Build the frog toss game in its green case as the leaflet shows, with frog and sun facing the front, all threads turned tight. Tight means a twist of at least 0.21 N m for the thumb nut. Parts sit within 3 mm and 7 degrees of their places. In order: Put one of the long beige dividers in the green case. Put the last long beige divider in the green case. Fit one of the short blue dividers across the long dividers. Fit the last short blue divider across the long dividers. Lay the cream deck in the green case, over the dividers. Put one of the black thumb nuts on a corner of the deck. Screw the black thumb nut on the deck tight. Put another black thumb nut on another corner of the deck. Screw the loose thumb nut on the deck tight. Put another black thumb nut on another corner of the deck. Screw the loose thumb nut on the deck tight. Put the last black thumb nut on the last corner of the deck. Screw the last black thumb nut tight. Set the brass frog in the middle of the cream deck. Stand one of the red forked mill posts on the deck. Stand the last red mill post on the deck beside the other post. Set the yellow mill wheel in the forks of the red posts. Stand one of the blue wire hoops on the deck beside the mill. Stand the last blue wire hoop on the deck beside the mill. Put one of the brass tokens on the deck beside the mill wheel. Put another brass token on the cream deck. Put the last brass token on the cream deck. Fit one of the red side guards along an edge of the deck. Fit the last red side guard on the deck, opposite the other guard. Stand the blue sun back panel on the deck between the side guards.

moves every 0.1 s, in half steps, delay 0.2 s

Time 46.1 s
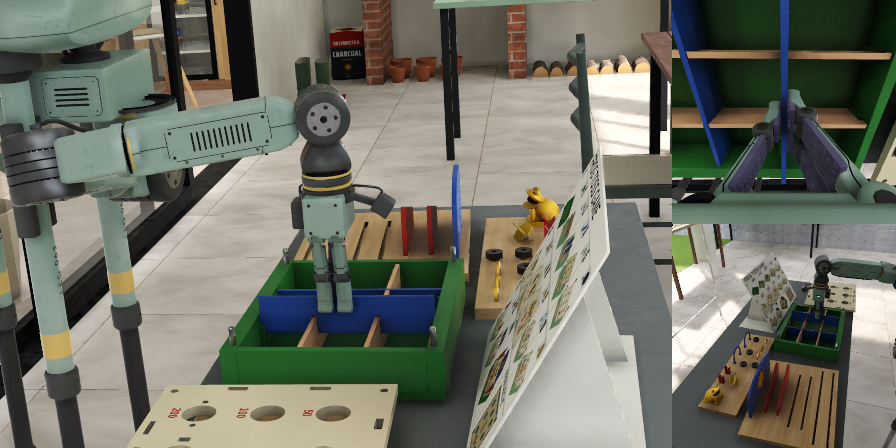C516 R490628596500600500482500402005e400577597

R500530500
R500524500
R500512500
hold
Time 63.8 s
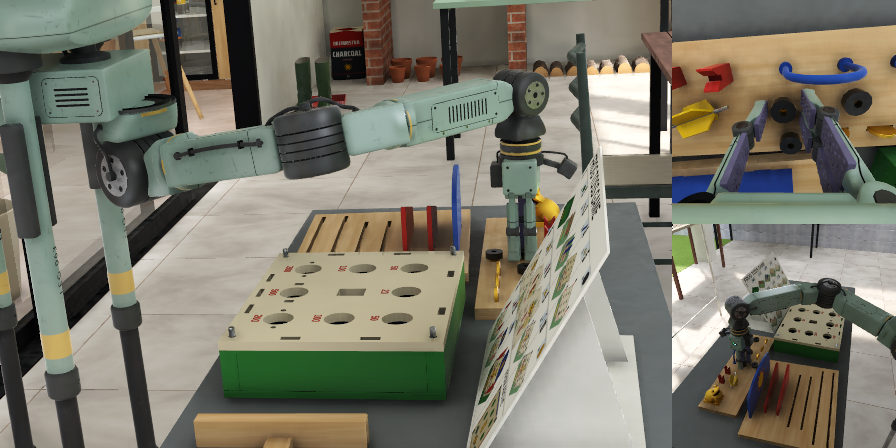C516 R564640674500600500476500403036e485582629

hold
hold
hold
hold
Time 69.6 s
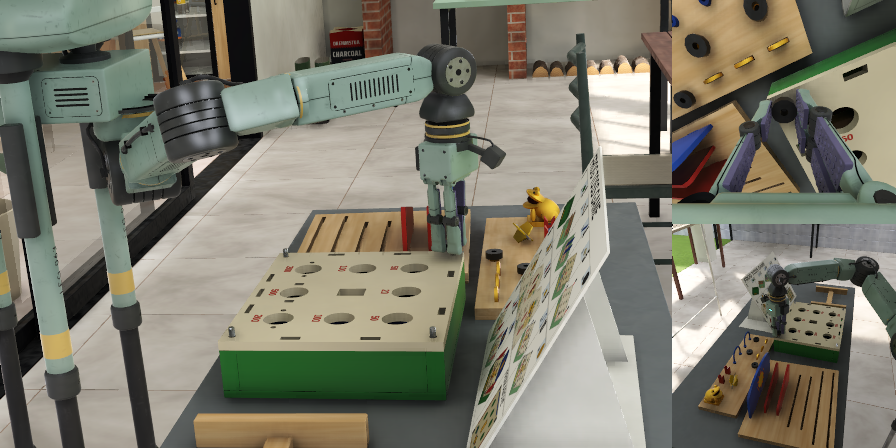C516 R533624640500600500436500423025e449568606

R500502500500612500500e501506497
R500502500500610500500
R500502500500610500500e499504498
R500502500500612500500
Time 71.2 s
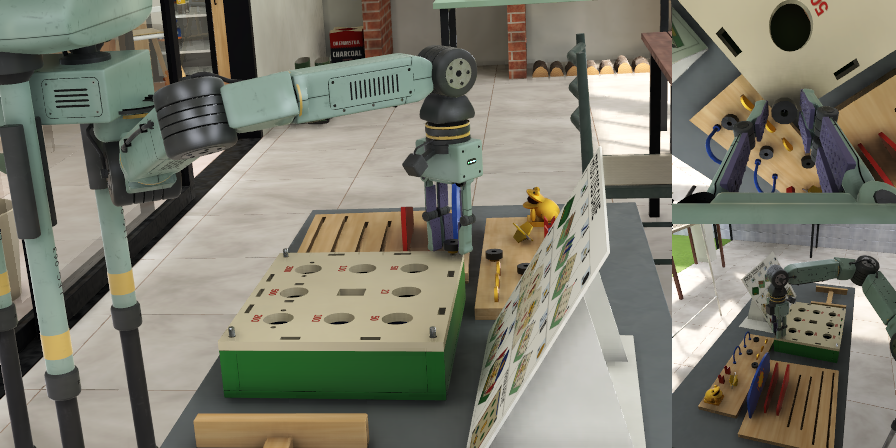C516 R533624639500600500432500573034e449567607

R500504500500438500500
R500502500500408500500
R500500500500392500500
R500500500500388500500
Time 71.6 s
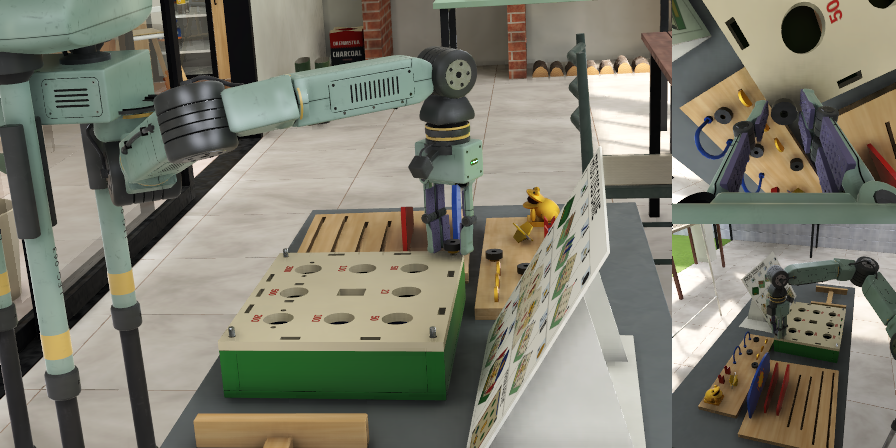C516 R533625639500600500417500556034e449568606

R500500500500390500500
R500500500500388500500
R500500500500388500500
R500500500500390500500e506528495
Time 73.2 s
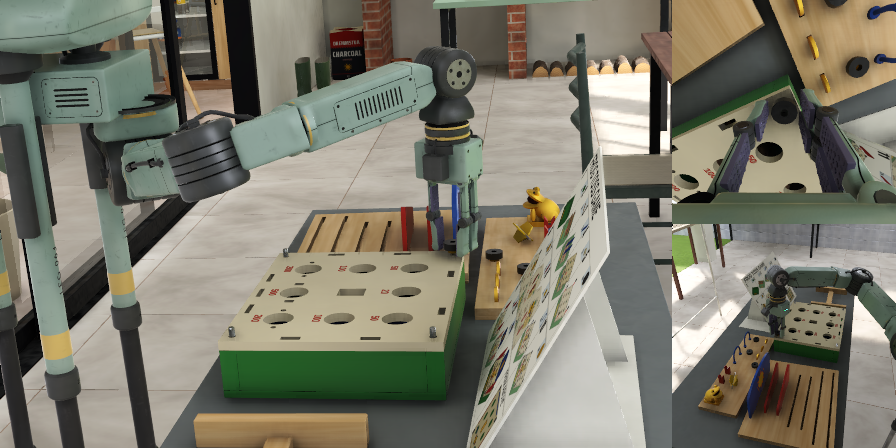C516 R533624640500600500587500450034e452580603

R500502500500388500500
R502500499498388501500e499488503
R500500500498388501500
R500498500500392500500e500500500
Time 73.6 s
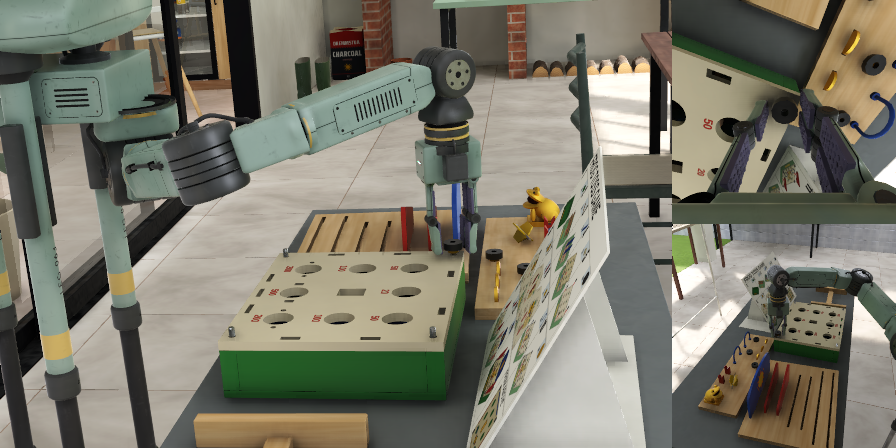C516 R533624639500600500596500528034e452581603

R500502500500388500500e502506499
R500500500500388500500e496488502
R500500500500386500500
R500498500500396500500
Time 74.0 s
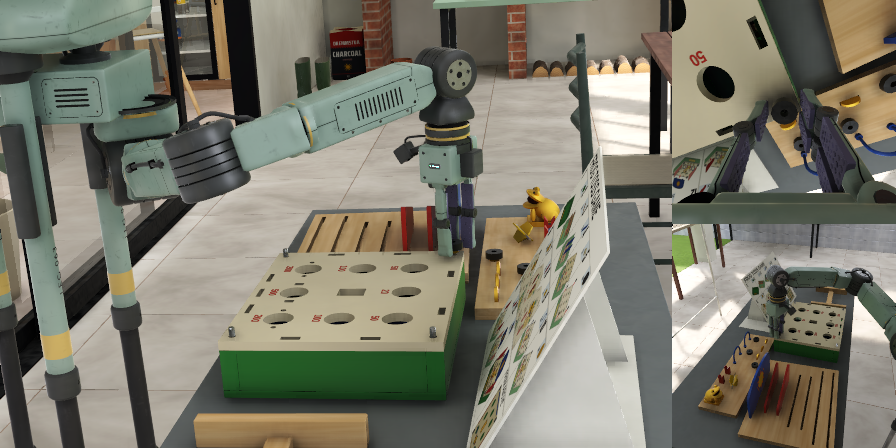C516 R533625639500600500547500588034e452580603

R500502500500434500500
R500500500500476500500
hold
R500500500500500500466
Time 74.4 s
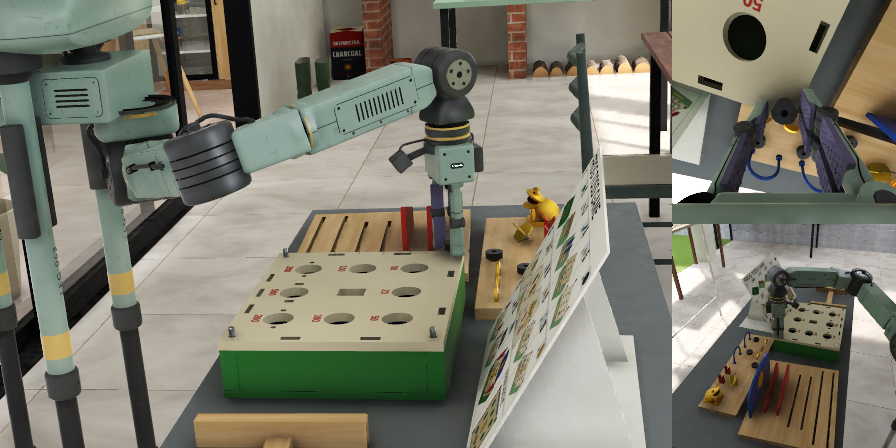C516 R533624639500600500480500598034e452581603

hold
hold
hold
hold
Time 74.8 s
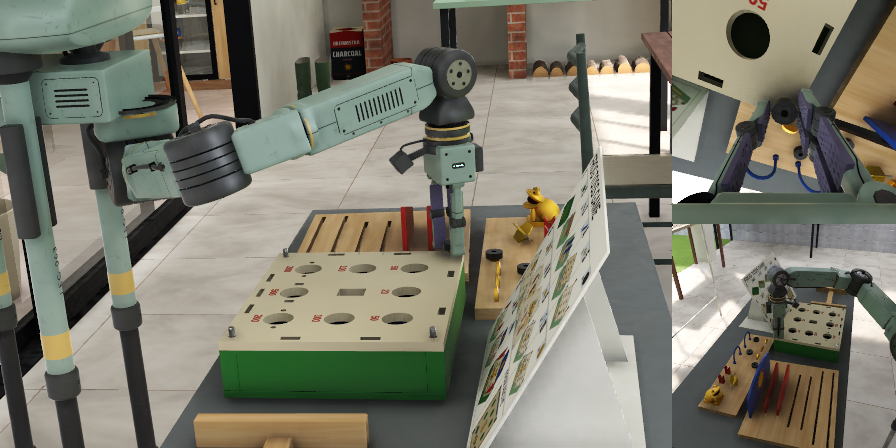C516 R533624639500600500478500597027e452581603

hold
R500500500500508500500
R500500500500546500500
R500500500500586500500
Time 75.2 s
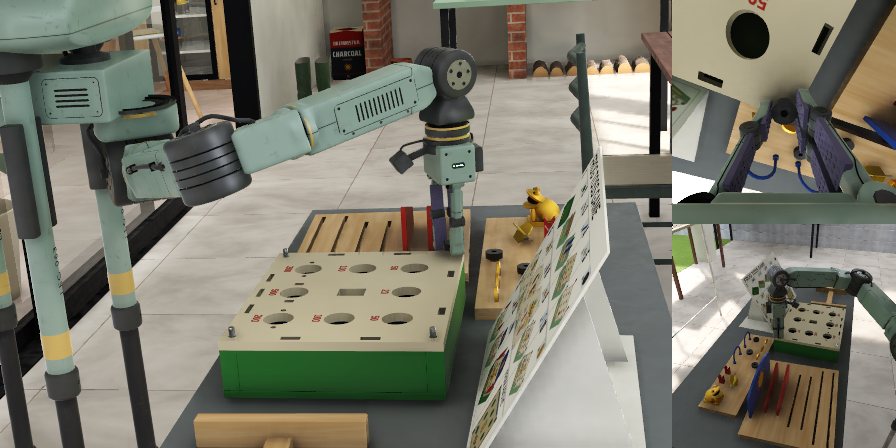C516 R533624640500600500478500598025e452581603

R500500500500608500500
R500500500500612500500
R500500500500614500500e492468506
R500500500500612500500
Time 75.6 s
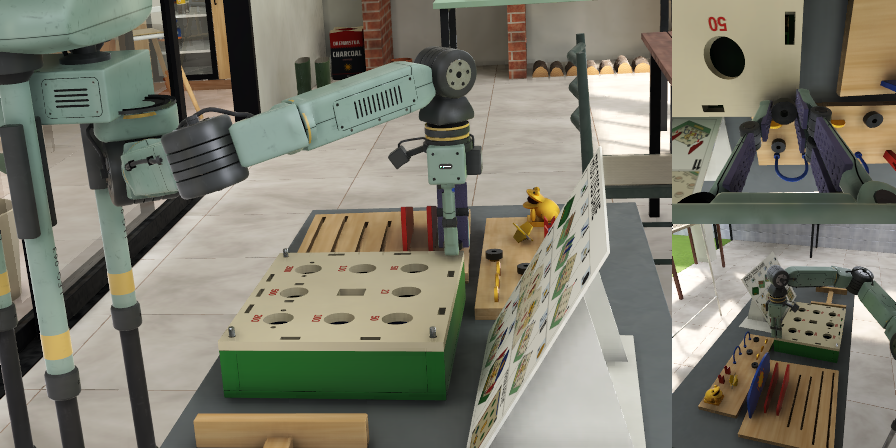C516 R533624640500600500529500596025e451578604

R500500500500614500500
R500500500500614500500
R500500500500616500500
R500500500500614500500e497486503
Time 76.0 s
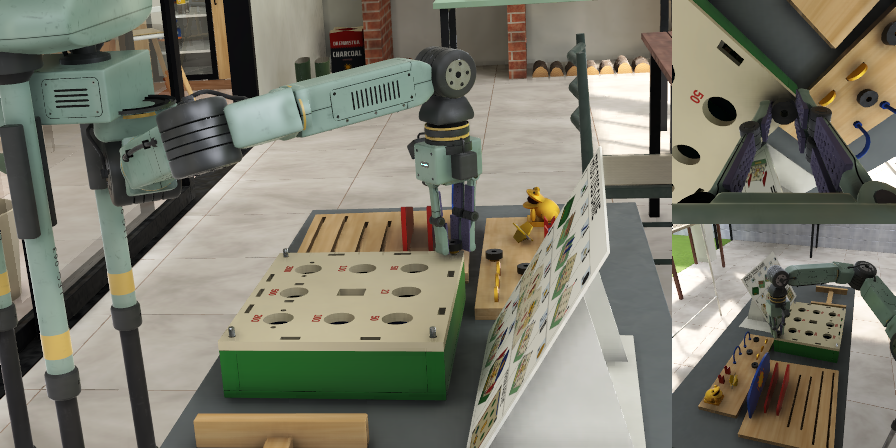C516 R533625640500600500585500553025e450572605

R500500500500612500500e500500500
R500500500500614500500
R500500500502614499500e499504498
R499500498500614500500
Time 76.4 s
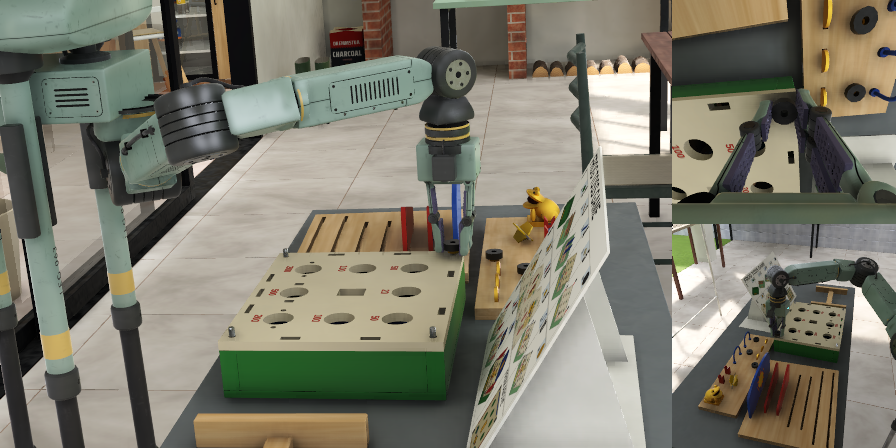C516 R533625640500600500593500464025e449569606

R499500498500614500500e498496501
R499500498500614500500e501508497
R499500498500616500500
R499500498500614500500e499502498
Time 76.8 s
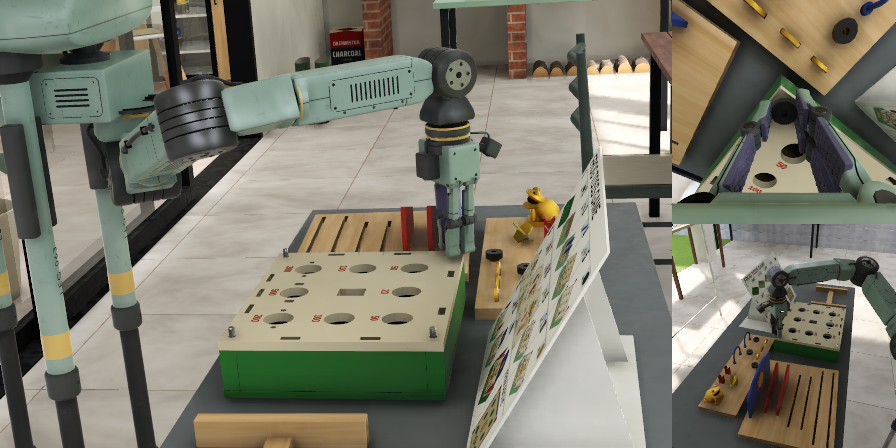C516 R533625640500600500537500407025e449568606

R499498498500612500500e499504498
R499498498500614500500
R499498498500614500500e499502498
R499498498500614500500e499504498
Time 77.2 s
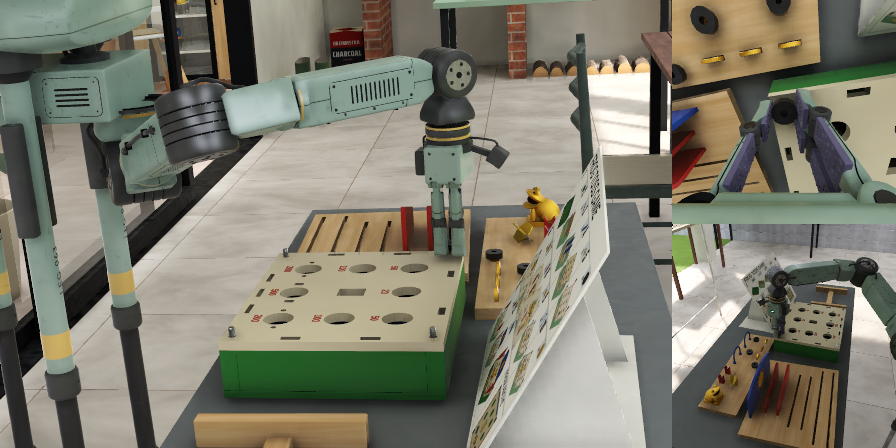C516 R533625640500600500456500410025e449569606

R500498500500612500500e498496501
R500498500500614500500e499504498
R500498500500614500500
R500498500500614500500
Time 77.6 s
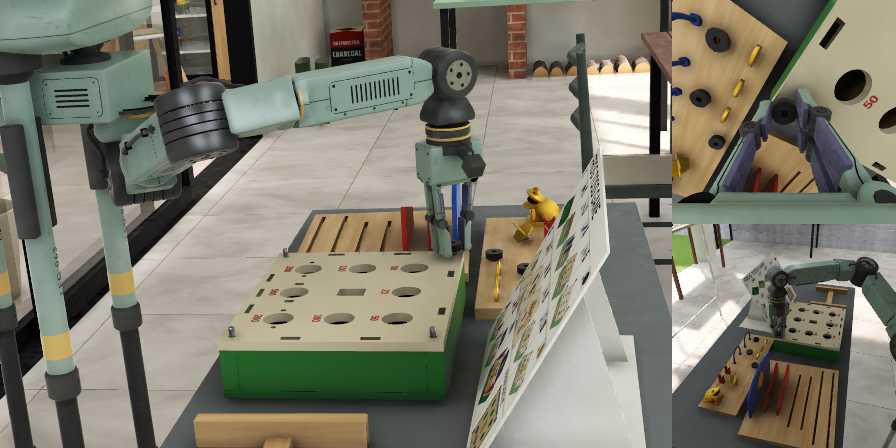C516 R533625640500600500404500471025e449568606

R500498500500612500500e498496501
R500498500500604500500e498506496
R500498500500568500500
hold
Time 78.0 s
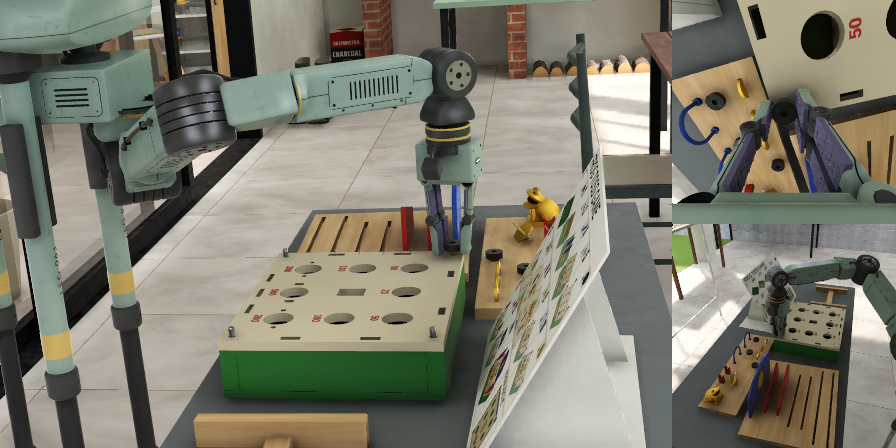C516 R533625640500600500409500542025e449567607

hold
R500498500500500500500
R500498500500500500510
R500498500500500500509
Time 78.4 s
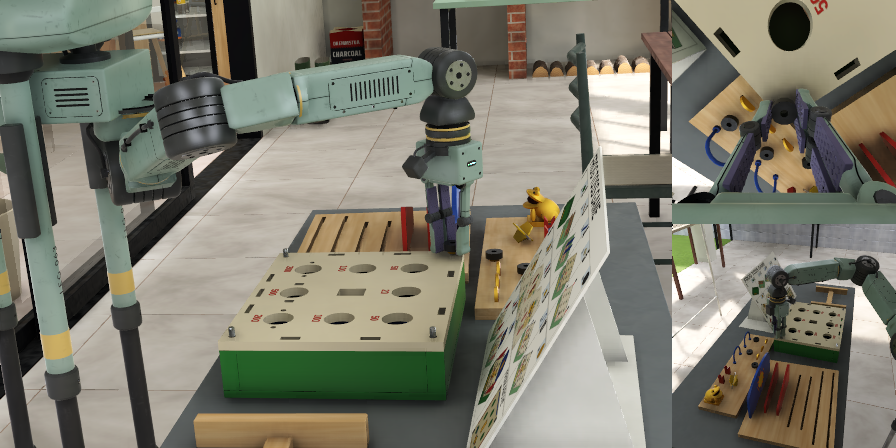C516 R533625639500600500433500574025e449567607

hold
hold
R500500500500492500500
R500500500500454500500
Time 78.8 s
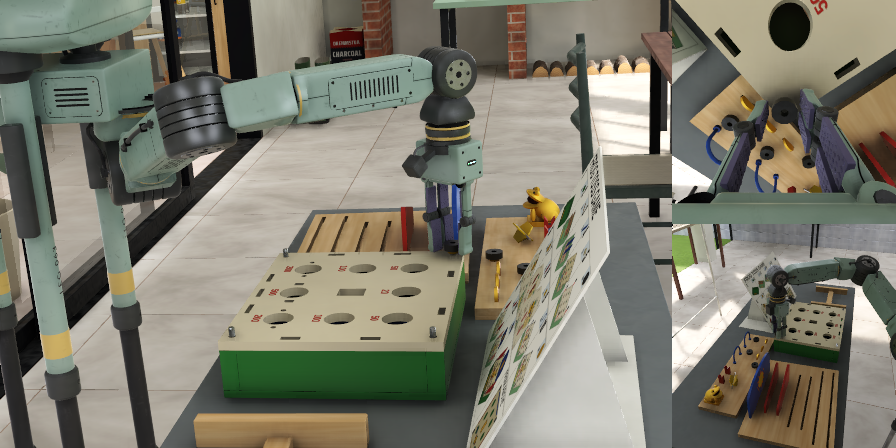C516 R533624639500600500433500574034e449566607

R500500500500414500500
R500502500500394500500
R500502500500388500500
R500500500500384500500e507534492
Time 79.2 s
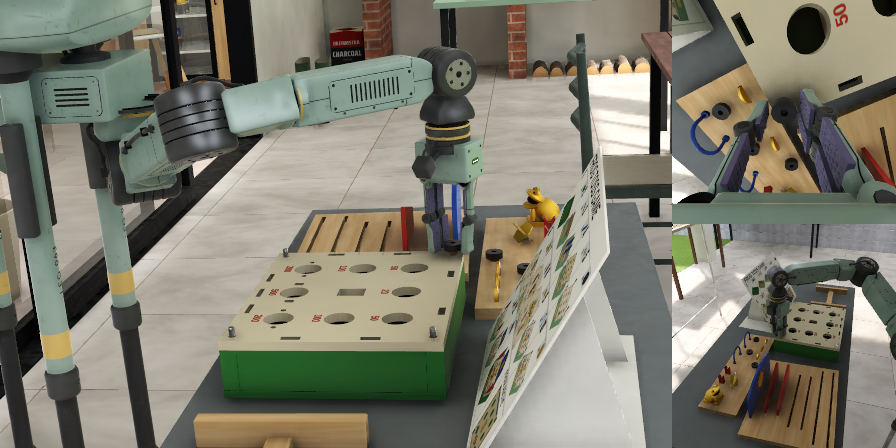C516 R533624640500600500413500549034e449569606

R500500500500388500500
R500500500500386500500
R500500500499388498500
R500500500499390498500
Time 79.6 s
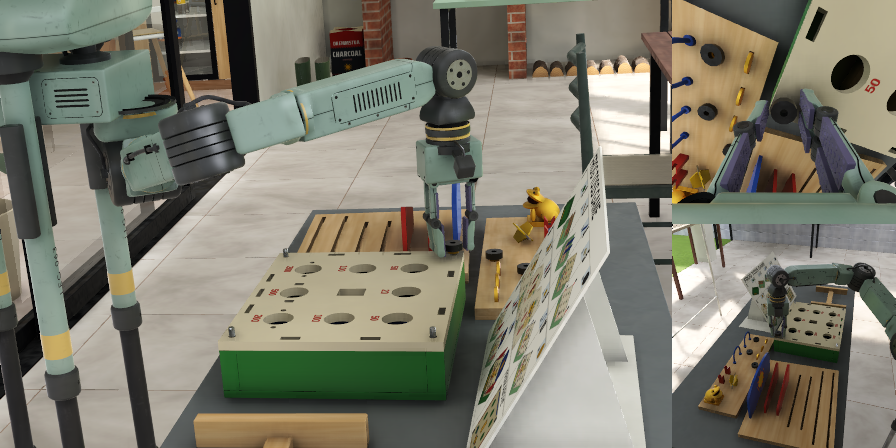C516 R533625640500600500405500470034e451575604

R499500498500386500500
R500500500498388501500e503500501
R500500500498388501500e498492501
R500500500500388500500
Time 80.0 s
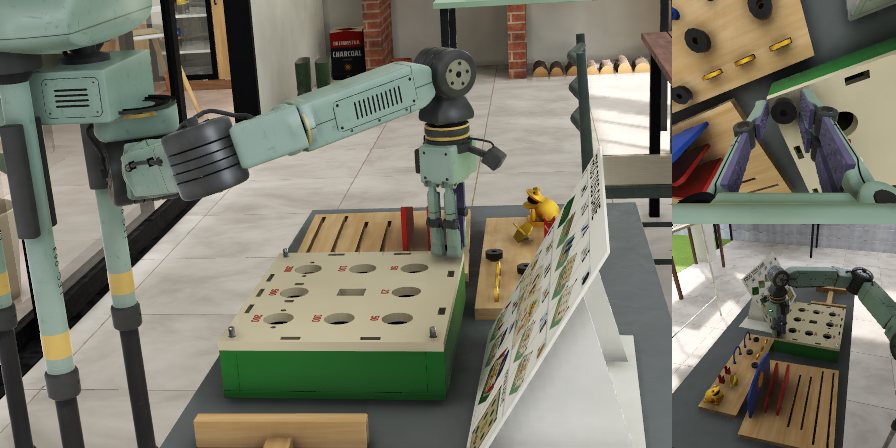C516 R533624639500600500457500410034e451580603

R500500500500388500500
R500500500500388500500e496494500
R498500501500386500500
R500500500500386500500
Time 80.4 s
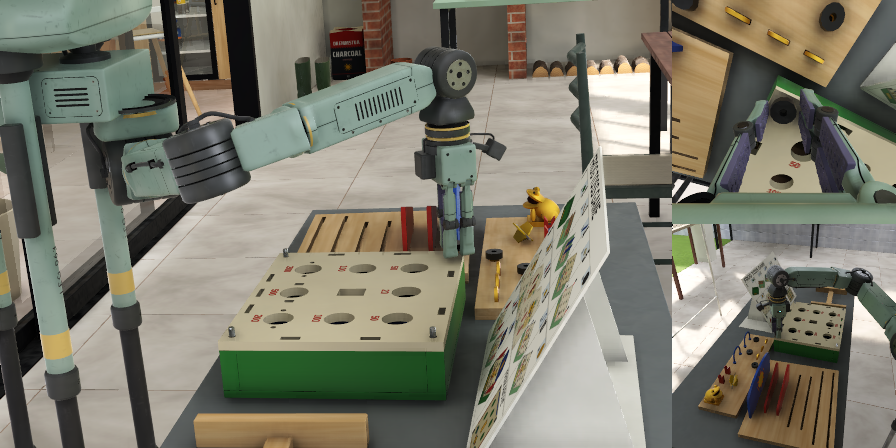C516 R533625639500600500537500407034e452580603

R500500500500386500500e500500500
R500500500500388500500e497482503
R500500500498384501500
R500500500500388500500
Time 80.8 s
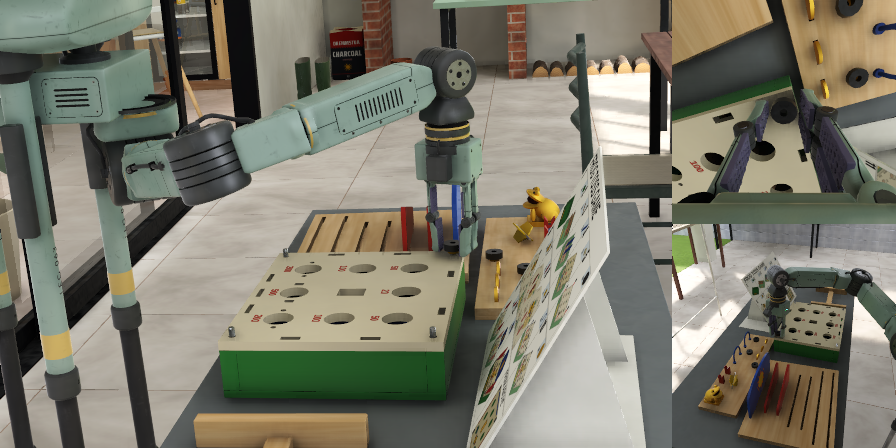C516 R533625640500600500593500463034e452580603

R500500500500386500500e497498499
R500500500500386500500e496492500
R500498500500384500500
R500502500500388500500e502508499
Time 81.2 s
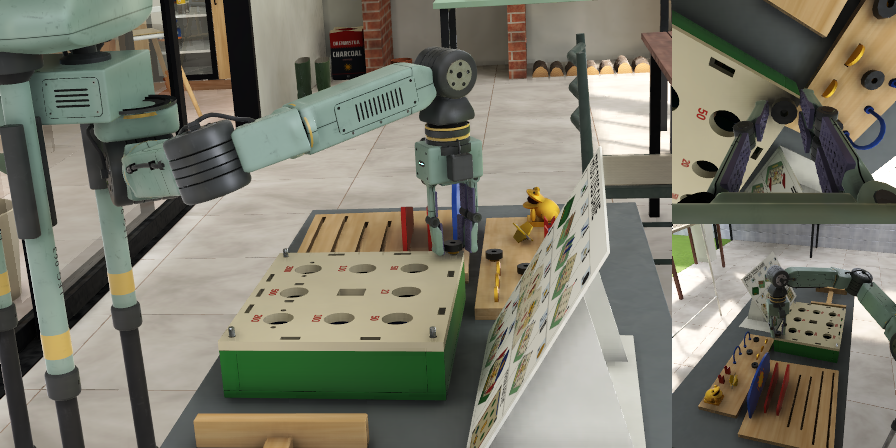C516 R533625640500600500594500533034e452580603

R502500499500388500500e496490502
R500500500499386498500
R500500500500396500500
R500502500500432500500
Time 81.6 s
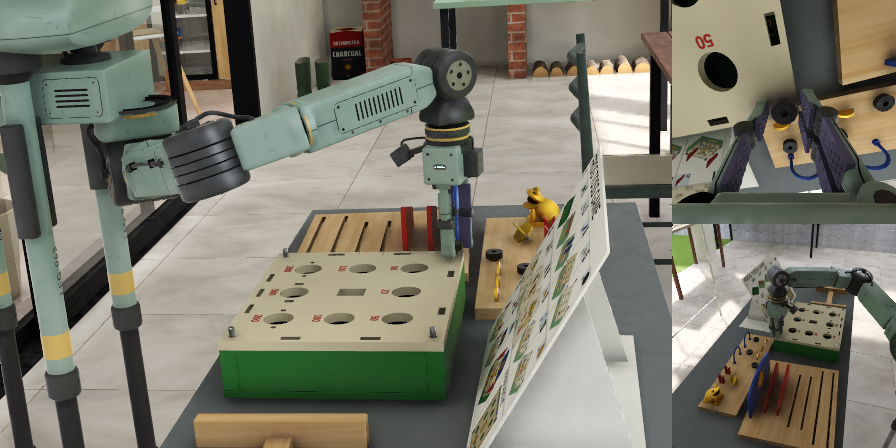C516 R533625640500600500529500596034e451579604

hold
R498500501498496501500
R500500500498500501466
R500500500500500500500
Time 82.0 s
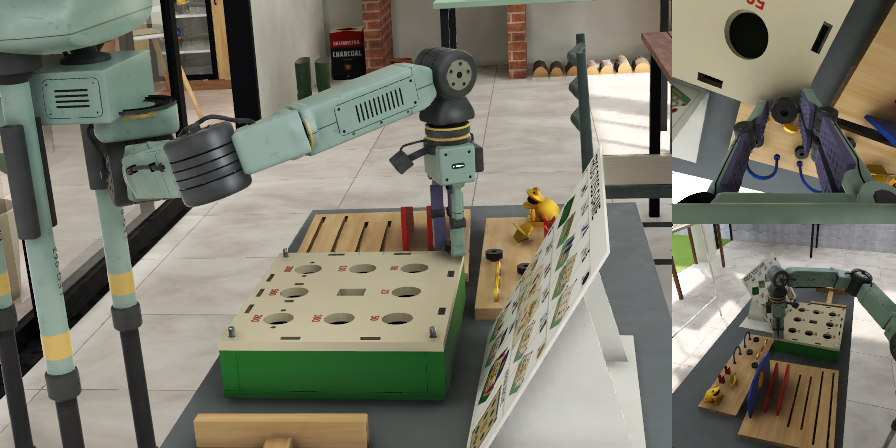C516 R533625640500600500479500598034e452581603

hold
hold
hold
hold
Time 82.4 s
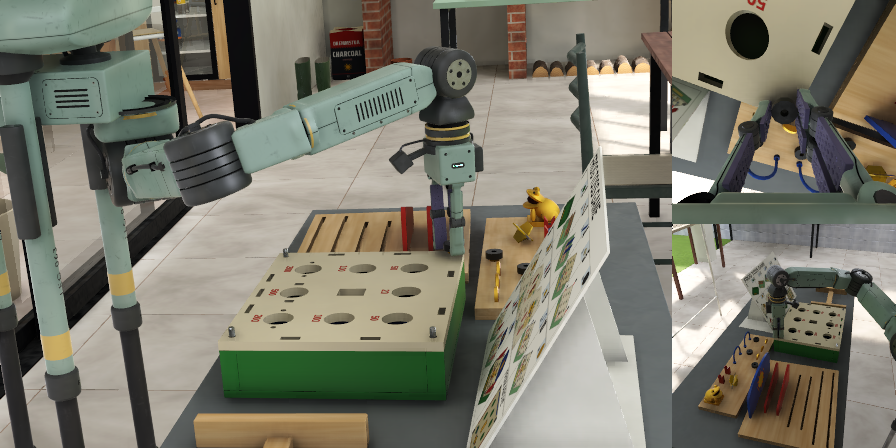C516 R533624639500600500479500598026e452581603

hold
hold
R500500500500508500500
R500500500500546500500
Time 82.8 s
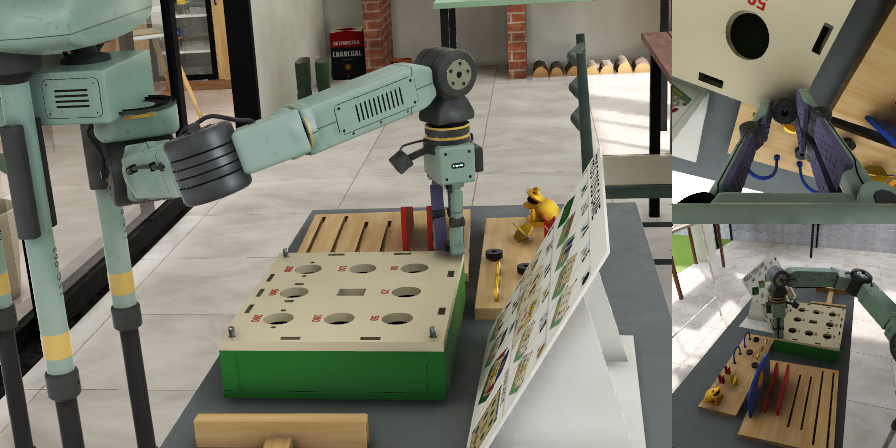C516 R533625639500600500479500598025e452581603

R500500500500588500500
R500500500500610500500
R500500500502612499500e493474503
R500500500502612499500
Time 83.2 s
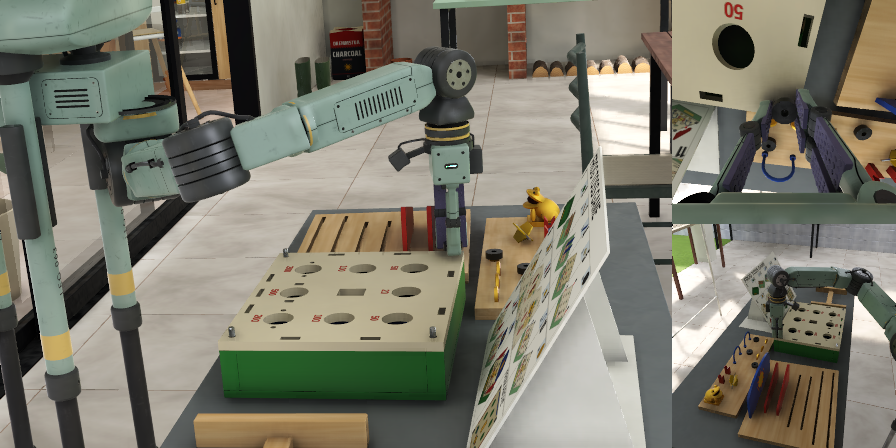C516 R533625639500600500511500599025e452579604

R500500500500612500500
R500500500500614500500
R500500500500616500500
R502500499500614500500
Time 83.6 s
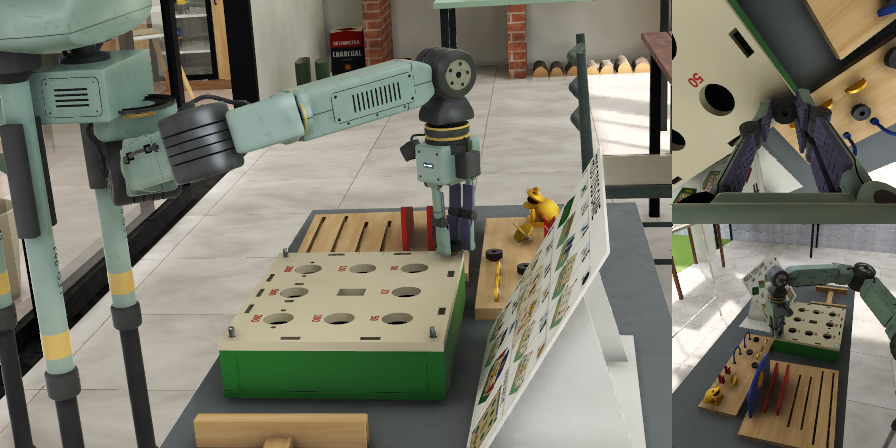C516 R533625640500600500580500560025e450574605

R502500499500612500500e495484504
R502500499500614500500e498496501
R502500499499616498500
R502498499499614498500e499504498
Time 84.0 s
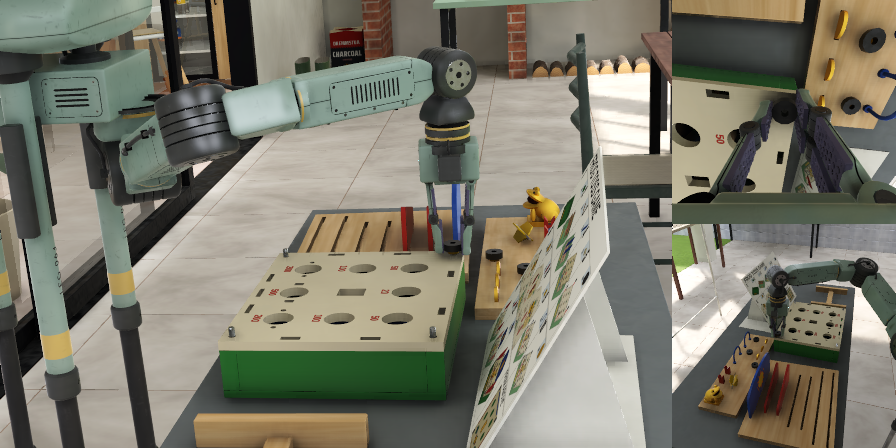C516 R533625640499600500599501483025e449569606

R501498497500614500500
R501498497500612500500e498496501
R499498498499612498500e499504498
R499498498499614498500
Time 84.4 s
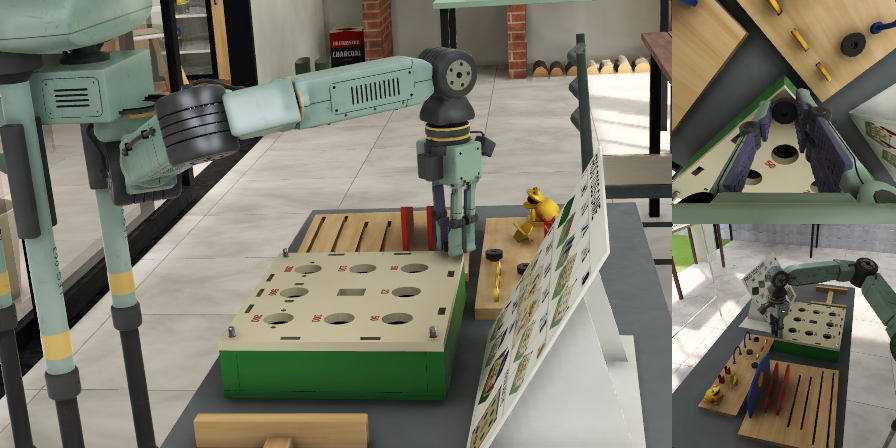C516 R533625640499600500553500415025e449568606

R499498498500614500500e500500500
R499498498500612500500e501506497
R499498498500612500500
R499498498500616500500e500500500
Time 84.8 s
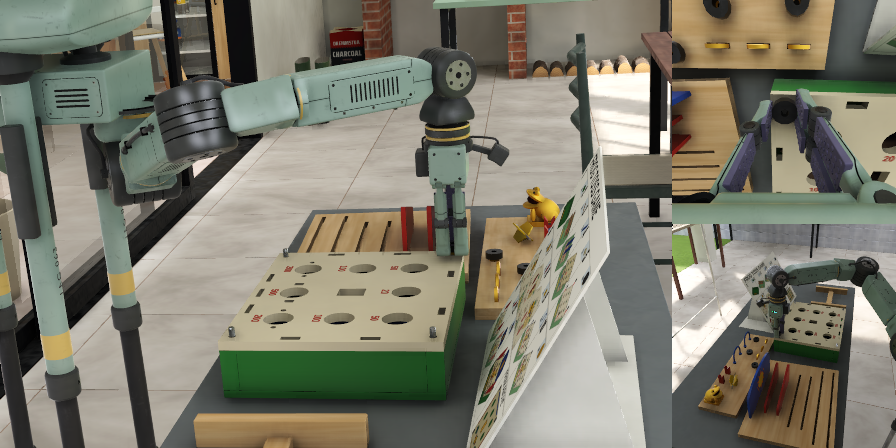C516 R533625640500600500484500401025e449568606

R499498498500614500500e499502498
R499498498500614500500e498496501
R497498499500616500500e499504498
R497498499500614500500
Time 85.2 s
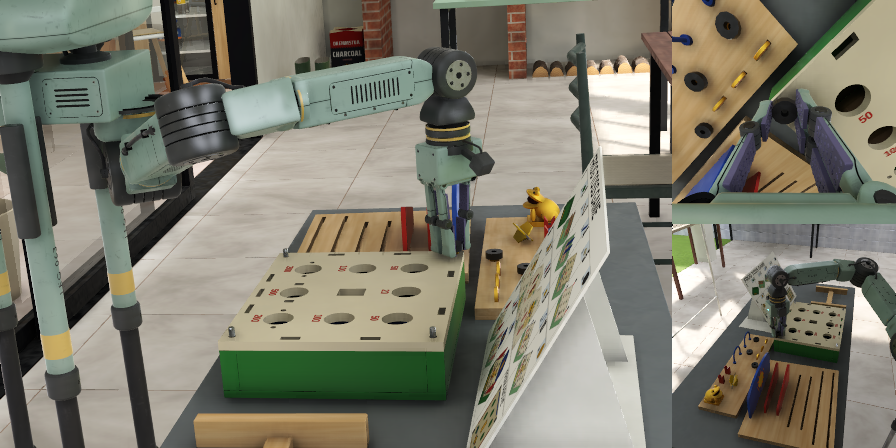C516 R533625640500600500412500453025e449569606

R497498499500612500500
R498498501500614500500e494478507
R498498501500606500500e499502498
R498498501500566500500
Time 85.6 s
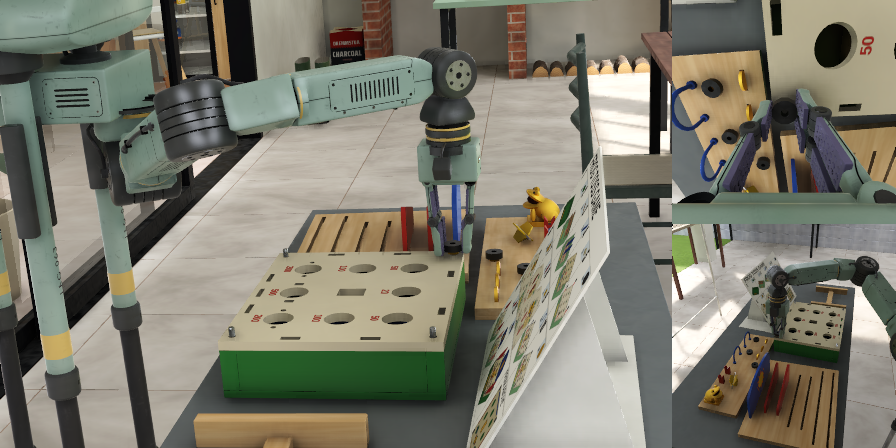C516 R533625639500600500406500533025e449566607

R498498501500524500500
hold
hold
R498498501500500500510
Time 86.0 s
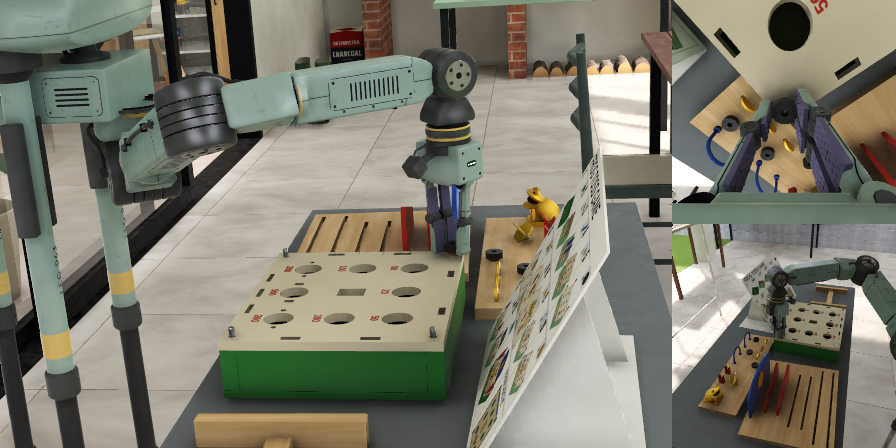C516 R533625639500600500434500575025e449566607

R498498501500500500509
hold
hold
R500500500500492500500
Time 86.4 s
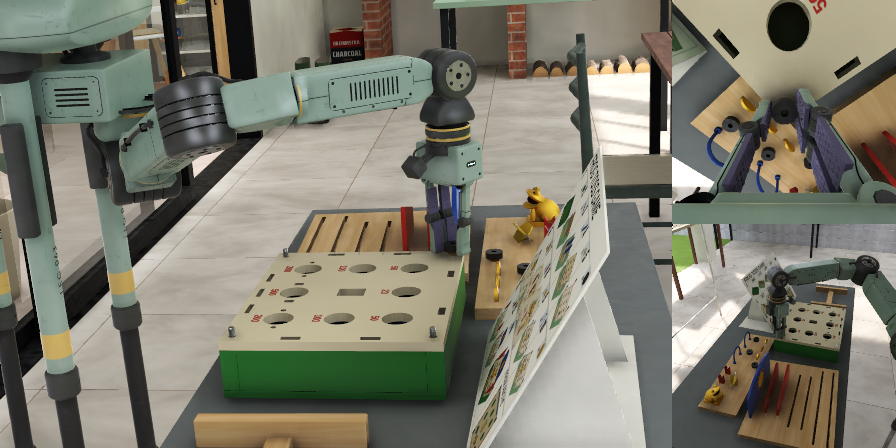C516 R533625639500600500434500575029e449566607

R500500500500454500500
R500500500500412500500
R502500499500390500500
R500500500500386500500e509536491
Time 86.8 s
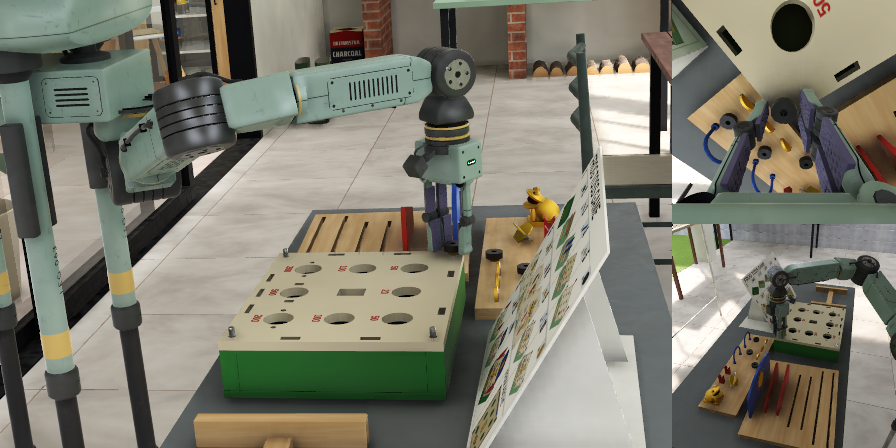C516 R533624639500600500425500566034e449567606

R500500500500386500500
R500502500500386500500
R500500500500388500500
R500500500500388500500
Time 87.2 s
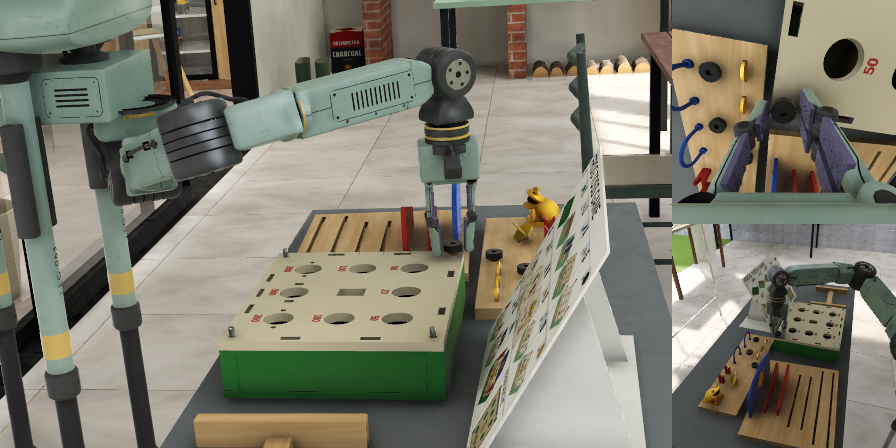C516 R533624639500600500400500491034e450574604

R500500500500388500500
R500500500499384498500
R500500500500388500500e500498500
R500500500498386501500
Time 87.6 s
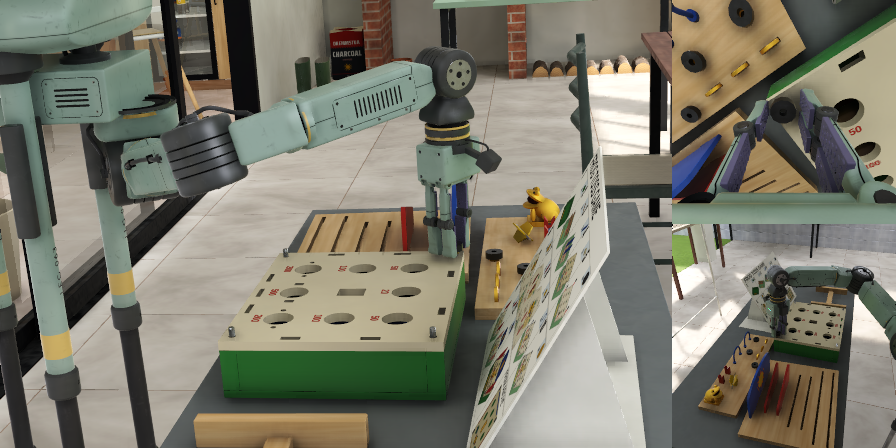C516 R533624639500600500431500428034e451579604

R500500500498386501500
R500502500500388500500e502508499
R502500499500386500500e496488502
R500498500500386500500
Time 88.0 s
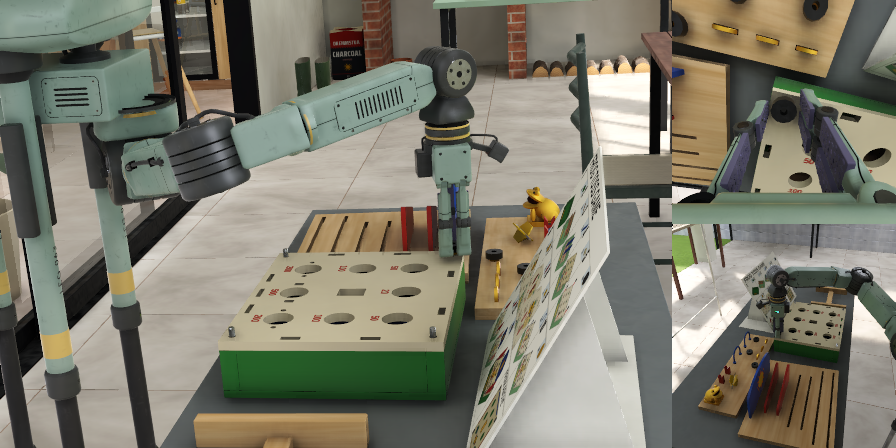C516 R533624640500600500505500400034e452580603

R500498500500386500500
R500502500500388500500e497500499
R500500500500386500500e496488502
R500498500500388500500
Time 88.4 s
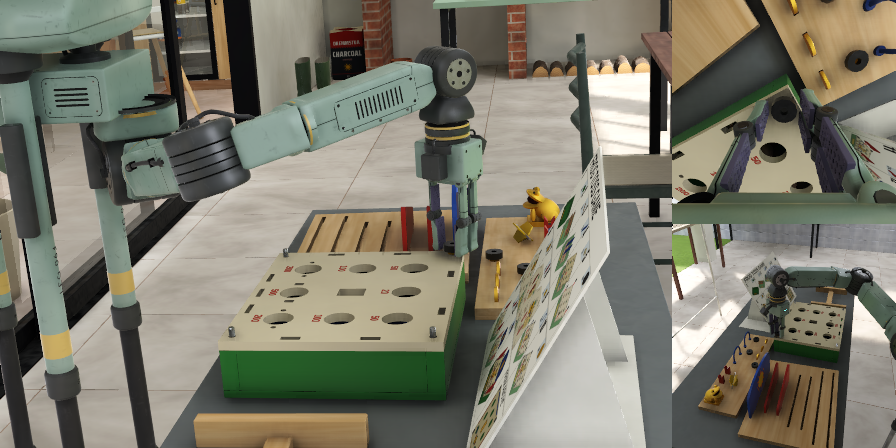C516 R533624639500600500583500444034e452580603

R500500500500386500500
R500502500500386500500e498494501
R500500500500386500500
R500498500500386500500e500500500
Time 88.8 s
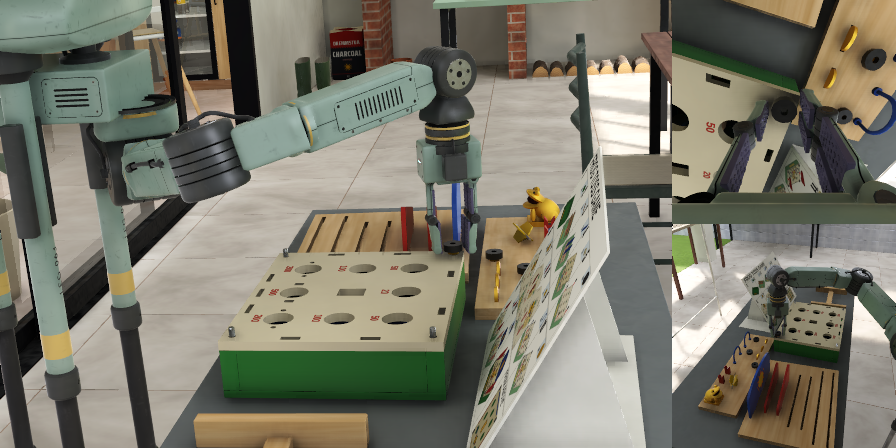C516 R533624640500600500599500512034e452580603

R500502500500384500500
R500500500500388500500e496488502
R500500500500388500500
R500498500499394498500
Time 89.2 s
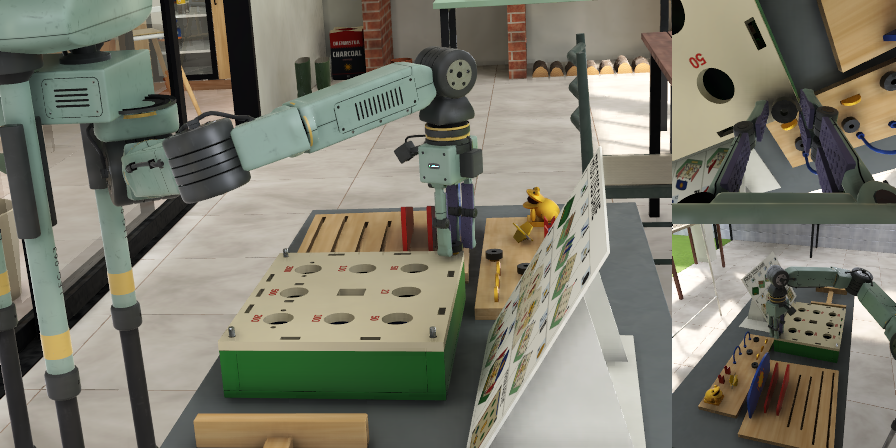C516 R533625639500600500549500587034e452580603

R500502500500432500500
hold
hold
R500500500500500500466
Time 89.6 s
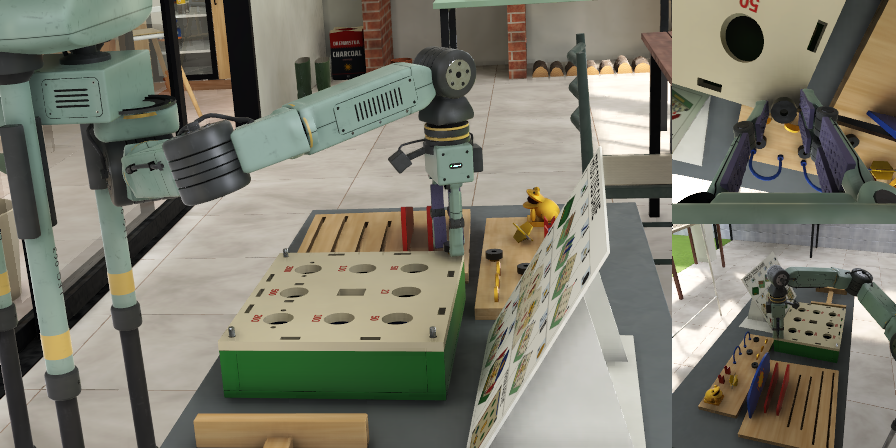C516 R533625639500600500482500598034e452581603

hold
hold
hold
hold
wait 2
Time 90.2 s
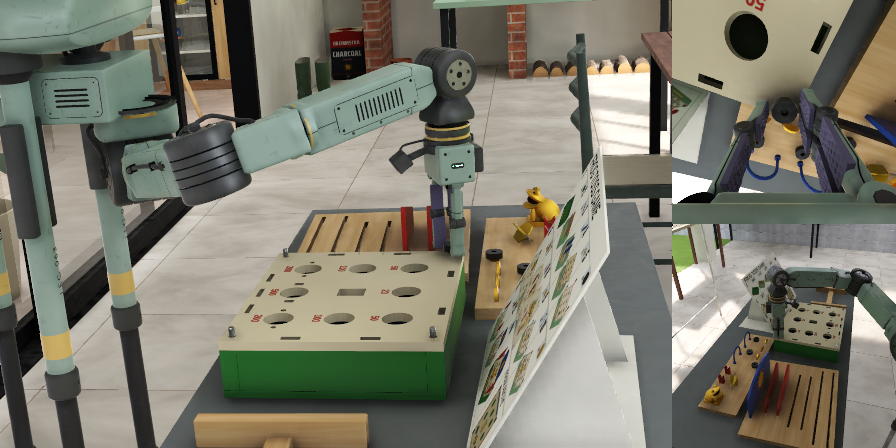C516 R533624639500600500480500598034e452581603

hold
hold
hold
R500500500500508500500
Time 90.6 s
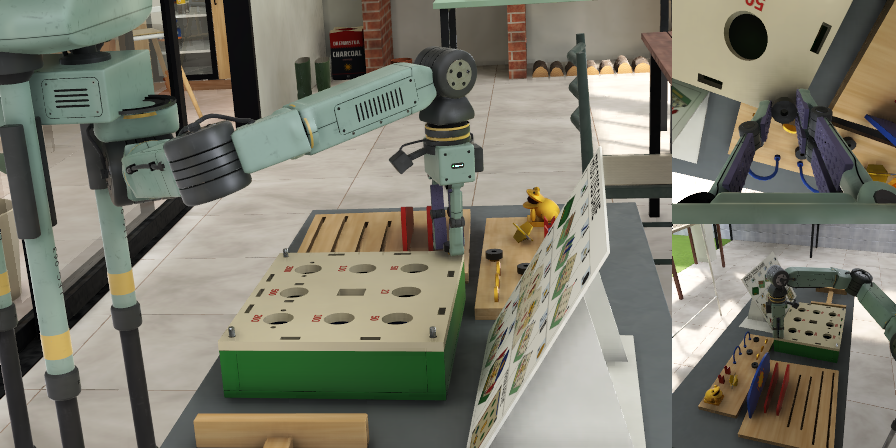C516 R533625640500600500480500598026e452581603

R500500500500546500500
R500500500500586500500
R500500500500608500500
R500500500500612500500
